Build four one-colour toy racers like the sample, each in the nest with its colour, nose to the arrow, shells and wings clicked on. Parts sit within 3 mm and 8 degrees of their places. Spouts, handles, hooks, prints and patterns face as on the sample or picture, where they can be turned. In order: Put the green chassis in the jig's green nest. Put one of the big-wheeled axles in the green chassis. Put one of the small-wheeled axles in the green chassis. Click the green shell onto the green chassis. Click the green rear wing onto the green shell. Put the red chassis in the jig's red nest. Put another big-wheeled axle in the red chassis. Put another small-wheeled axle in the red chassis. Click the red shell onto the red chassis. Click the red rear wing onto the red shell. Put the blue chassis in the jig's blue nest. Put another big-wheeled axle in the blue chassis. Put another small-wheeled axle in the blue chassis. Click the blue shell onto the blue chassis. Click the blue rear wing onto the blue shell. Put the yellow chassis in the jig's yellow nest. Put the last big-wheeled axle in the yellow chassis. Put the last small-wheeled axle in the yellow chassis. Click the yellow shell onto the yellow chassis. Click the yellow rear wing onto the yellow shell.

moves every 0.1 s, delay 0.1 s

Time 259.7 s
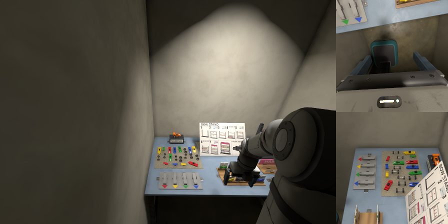C525 R588640341501600501600499492110e551525277 E505525

hold
E497510
E489534
E479563
E472583
E473582
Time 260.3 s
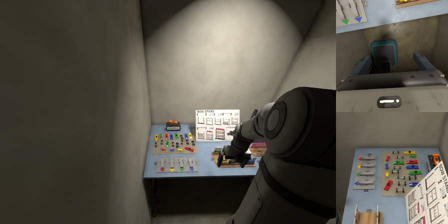C533 R583637346501600501600499497110e549522280 E502533

E480559
hold
hold
hold
hold
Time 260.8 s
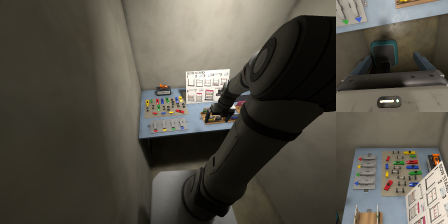C548 R573632354501600501600499505110e545517286 E497547

hold
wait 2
B505500500
B515500500
B527500500
B536500500
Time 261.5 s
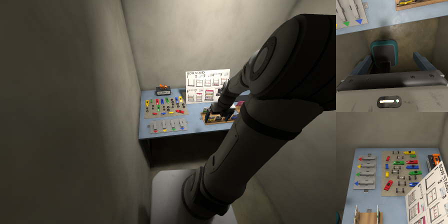C548 R573632355501600501600499505110e545517285 E497548

B542500500
B545500500
B544500500
B540500500
B533500500
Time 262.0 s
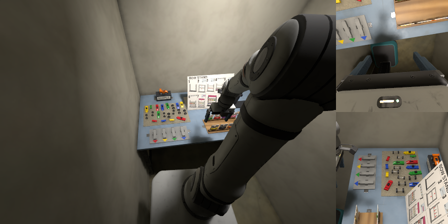C548 R573632354501600501600499505110e545517283 E497548

B522500500
B510500500
hold
hold
hold
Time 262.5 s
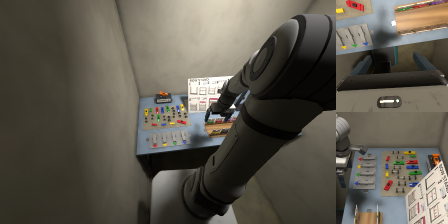C548 R573632355501600501600499505110e545517286 E497548

hold
hold
R497502503
R493505508500499500460
R483511519500498500460
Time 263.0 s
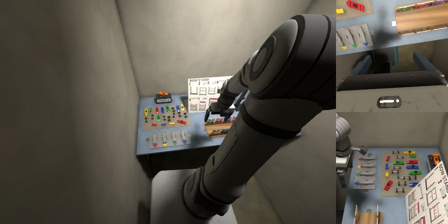C548 R572633355501600501600499505110e545517286 E497548

R474517530500498500460
R466523539500498500460
R463526543500497500460
R462527544500497500460
R461527544500497500460
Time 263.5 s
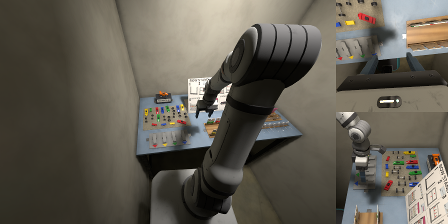C548 R557643372501600500600499509070e544521302 E497548

R461527545501497501460
R461526545501497501463
R462526544500497501500
R461526544500496500500
R461527545
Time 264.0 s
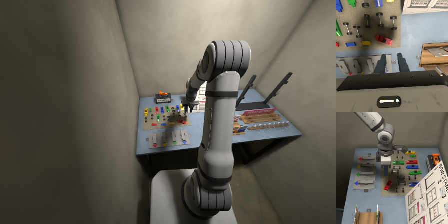C548 R537656395500600500599500515025e538533325 E497548

R461526545501497500500
R462527545501497501500
R462526545500496501500
R462527545500497501500
R461526545501497500500
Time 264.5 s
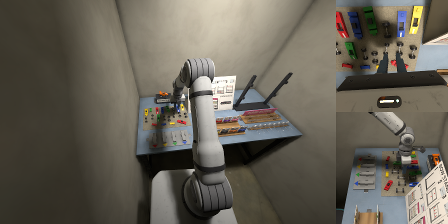C548 R517670417500600499598500521019e528551344 E497548

R464525542501497500500
R468521537501497500500
R479515525
R489508514
R496502506
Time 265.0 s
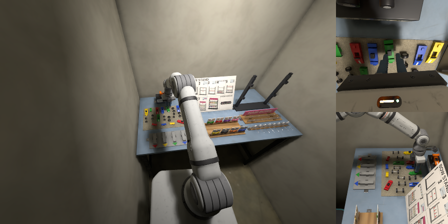C548 R502681435501600500597499524019e519573356 E497548

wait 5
R500499500
hold
hold
hold
R499501498
R497503495
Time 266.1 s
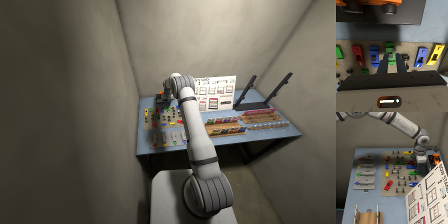C548 R501681436500600500597500524019e518575357 E497548

R497509495
R499514498
R501515500
R501510500500500500481
R500505499
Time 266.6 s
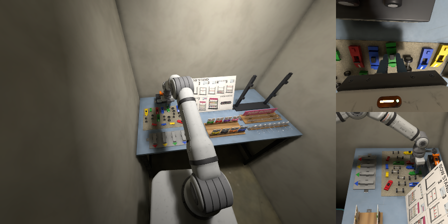C548 R501686434500600500597500524019e517577358 E497548

hold
R500501500
hold
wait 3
R500496500
R500489497
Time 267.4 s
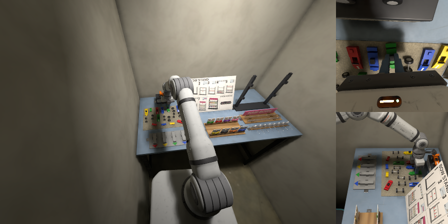C548 R501687434500600500597500524011e517578358 E497548

R502478486500501500500
R504472472
R507476455500502500500
R509487442499503500500
R511495435499503500500
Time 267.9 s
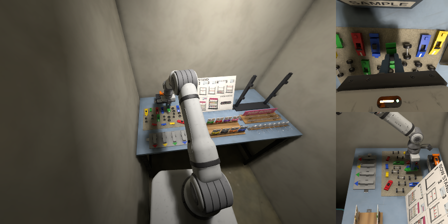C548 R502678424500600501597500523011e518563351 E497548

R511498434499503500500
R511499433499503500500
R510500433499503500500
R510500433500503500500
R510502434500503500500
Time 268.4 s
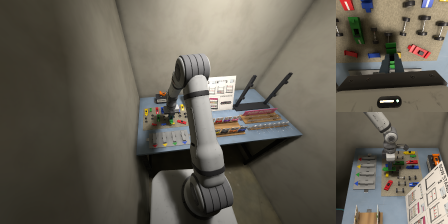C548 R508677391500600500598500518011e521544336 E497548

R510505438499503500500
R509508446
R506508463499502500500
R504506479
R502504492
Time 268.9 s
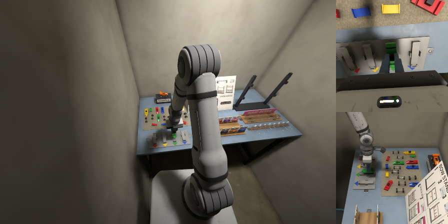C548 R512679363500600500599500513011e522536327 E497548

R501503498
R500502500
hold
hold
R499500501
R498501501
